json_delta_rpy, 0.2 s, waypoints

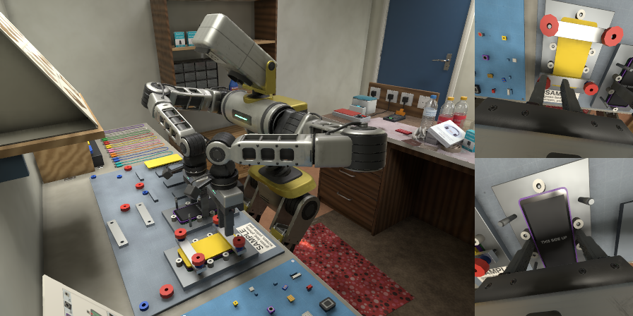R 332 81 896, 0 0 -100, -3 -100 0, 81. L 360 301 965, 1 0 -100, -11 -99 0, 27. Base. Camera 648 832 1425, -48 -77 -42, -84 54 -3

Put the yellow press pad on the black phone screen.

{"right": {"position": {"x": 0.6, "y": -12.0, "z": 15.0}}, "left": {"position": {"x": 0.0, "y": 0.0, "z": 0.1}}, "base": {"forward": -0.1, "left": 0.0, "turn_left": 0.0}}
